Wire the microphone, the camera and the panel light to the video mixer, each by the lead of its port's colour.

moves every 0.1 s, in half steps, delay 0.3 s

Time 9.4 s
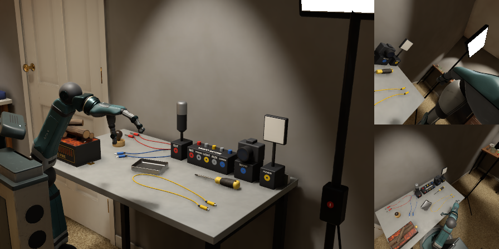C517 R451608576546588486581452466096t515488623i521606624m504606625e367657603

hold
R500498500
R500494500e500494500
R500486500e498486500
R500480500e498478500
R500474500e498474500
R500468500e498468500
R500462500e500462500
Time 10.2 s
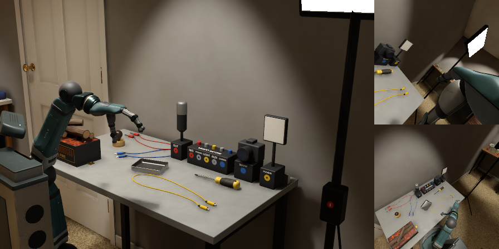C517 R451607576546588486581452466096t515488623i521606624m504606625e367656603

R502456500e506458499
R502450500e513456495
R500450500e511456496
R500454500e504458499
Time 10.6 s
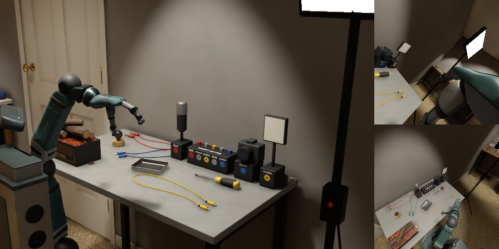C517 R451600576546588486581452466096t515488623i521606624m504606625e368649603

R500456500e500458500
R500458500e498458500
R500460500e498458500
R500460500e500460500
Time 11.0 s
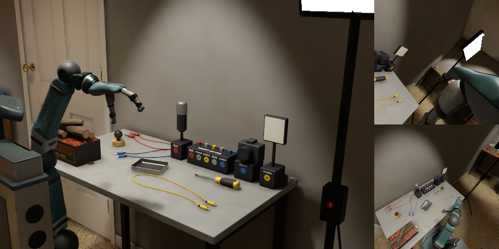C517 R451589576546588486581452466096t515488623i521606624m504606625e370639602

R500460500e498460500
R500458500e500458500
R500456500e502458500
R500458500e500458500
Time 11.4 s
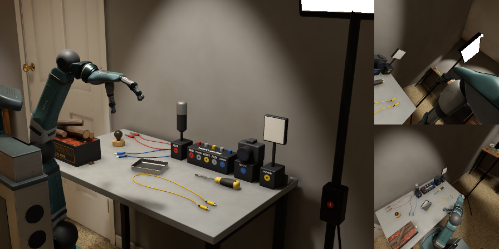C517 R451580576546588486581452466096t515488623i521606624m504606625e370630602

R500462500e496460501
R500462500e496460501
R500460500e498460500
R500456500e502458500
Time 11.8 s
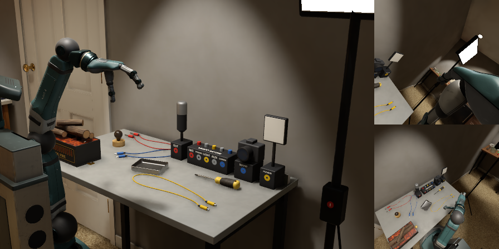C517 R451571576546588486581452466096t515488623i521606624m504606625e370621602

R500458500e500458500
R502460500e498458500
R500456500e502458500
R500456500e502458500
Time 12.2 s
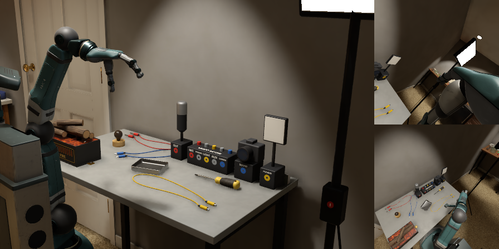C517 R451561576546588486581452466096t515488623i521606624m504606625e370610602

R500460500e498458500
R500462500e496460501
R500462500e496460501
R500458500e502458500
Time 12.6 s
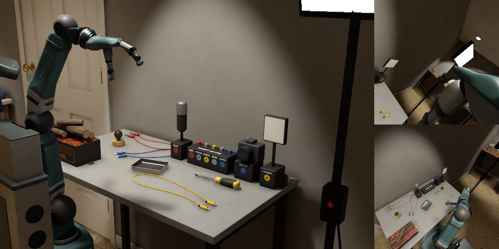C517 R451553576546588486581452466096t515488623i521606624m504606625e370603602

R500458500e500458500
R502458500e500458500
R500456500e502458500
R500460500e498458500
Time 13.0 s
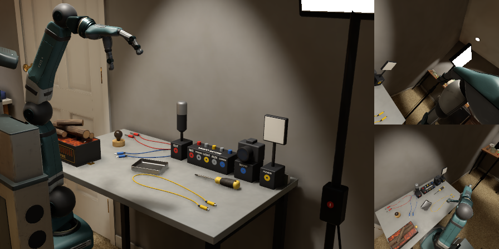C517 R451544576546588486581452466096t515488623i521606624m504606625e370595602

R500460500e496460501
R500456500e502458500
R500458500e500458500
R500460500e500458500
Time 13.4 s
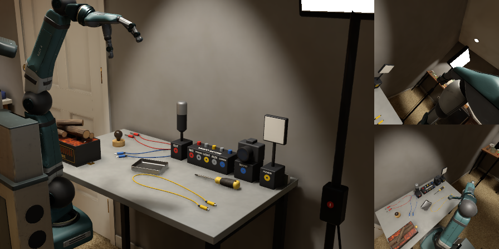C517 R451535576546588486581452466096t515488623i521606624m504606625e370586602

R500458500e502458500
R502458500e500458500
R500460500e496458501
R498458500e498458500
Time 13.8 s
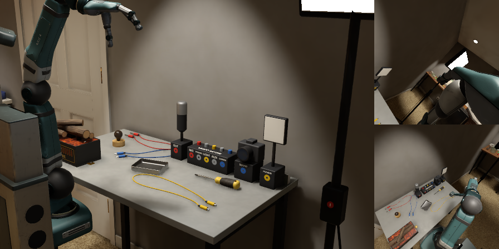C517 R451526576546588486581452466096t515488623i521606624m504606625e370577602

R500458500e500458500
R502462500e494458501
R500468500e485460505
R498472500e485466505
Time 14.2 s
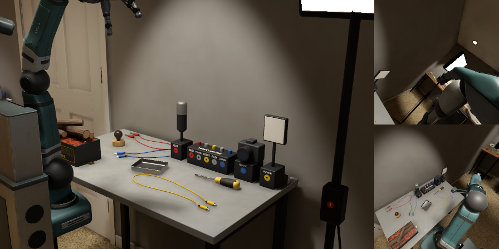C517 R451517576546588486581452466096t515488623i521606624m504606625e370568602

R500480500e493476504
R502486500e500486500
Re502494500
hold
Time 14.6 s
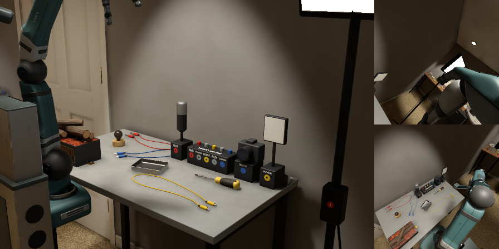C517 R451510576546588486581452466096t515488623i521606624m504606625e367559603

hold
hold
Rm500497500
Ri498500500m500480498
Ri496500500m500453483
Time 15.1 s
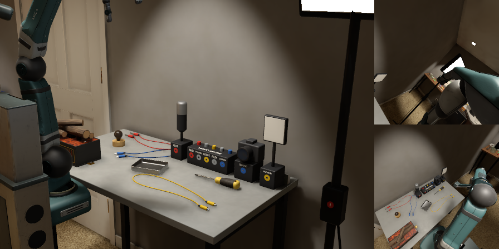C517 R451508576546588486581452466096t515488623i521606624m504606625e367557603

Ri495500500m502445459
Rm502462454
Ri498500500m502485468
hold
Rm500499496
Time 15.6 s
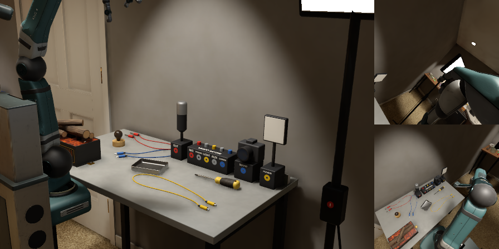C517 R451508576546588486581452466079t515488623i517606624m504558607e367557603

Rt500502501i499498501
R510518500502498510500t500512501i500489501
R522544499503494522500i500488501
R534564497504492530500t500512501i500488498
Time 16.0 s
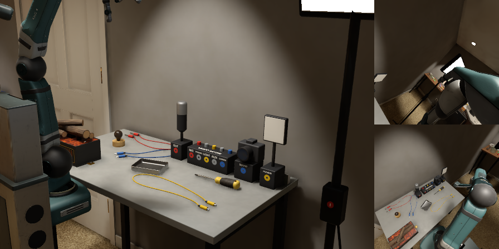C517 R451508576546588486581452466072t515488623i516605624m506543575e367557603

R536570498505492534500t500507499i500488489
R536574498505490534500t500504498i501486483
R539576500503490534500t500506493i501489486
R539578500504488536500t501511485i501491492
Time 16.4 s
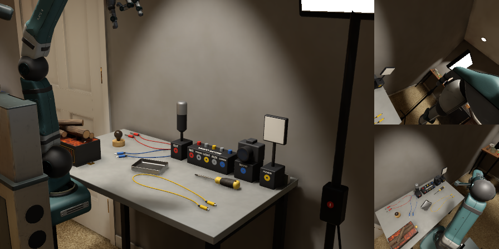C517 R455519576531594490589467469050t515502625i515589624m506543574e372556601

R541580499504488536500t501510484i501491498
R545586499505488534500t500510488i500495499
R545590499505488532500t500510495i500496500
R545592501502486530500t500507499i500499500
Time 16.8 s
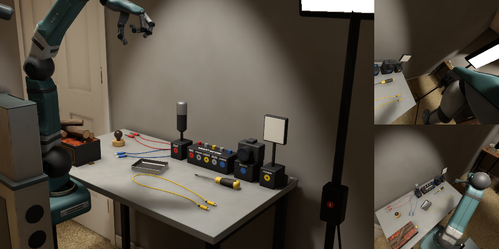C517 R461533576510599493596489475034t516510618i516575608m506543574e377556599

R547592500502486528500t500506498i501491497m500500498
R547592498502486526500t500501499i500499500m500501500
R547594498501486522500t501501500
R545594501502488518500t500499501m500500501
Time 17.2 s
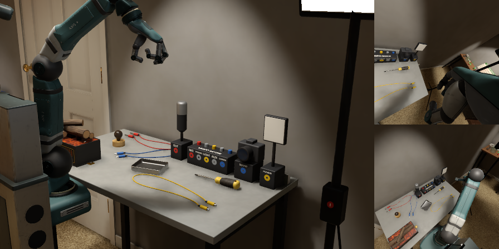C517 R470553576486599495598513485019t516522607i517569607m506543574e384556597

R545594501501488514500t501501500
R545594501498486509500t500501500i500501500
R545592501497486505500
R543590501498488502500
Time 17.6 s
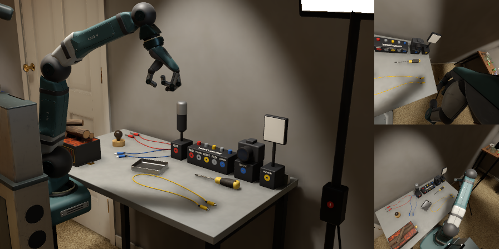C517 R479573576469595494595531495016t517524607i517568607m506544574e391556595

R545592499498488498500
R545592499495486495500
R543590499494486491500
R543590501493488487500
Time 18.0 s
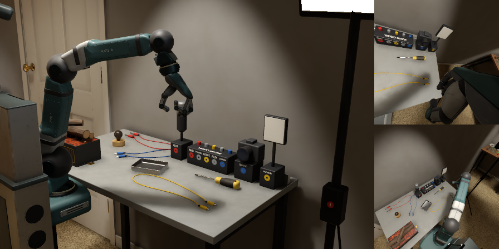C517 R489593575465593490593536504016t517525607i517569607m506543574e397557594

R543592501493488485500
R543590501492488481500
R545590501491488479500
R543590501491488477500
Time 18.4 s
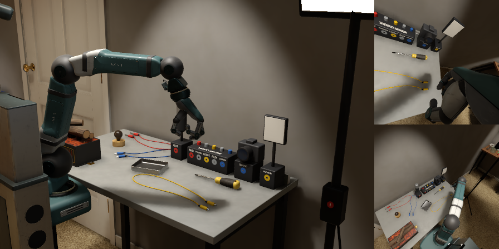C517 R499613575471594483594531512016t517525607i517569607m506543574e400557593

R543590499491490475500
R541592499490490473500
R540592498490490473500
R532584497491492477500
